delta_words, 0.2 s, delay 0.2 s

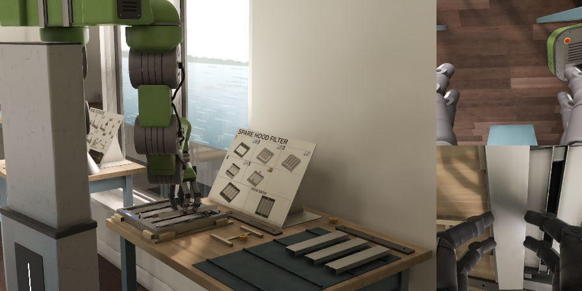R -108 558 1720, 9 97 -21, -59 22 78, 33, tips 18 -24 146, 18 25 146, -18 25 146, -18 -24 146. L -564 477 1988, 0 100 0, 55 0 -84, 126, tips 18 74 147, 18 -74 147, -18 -74 147, -18 74 147. Base. Camera 626, 0 20 98, 100 0 0

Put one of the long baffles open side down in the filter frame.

R right 1 down 1 away 1 close 15t500523490i500465484m500466485r500534485 L right 0 B500500500
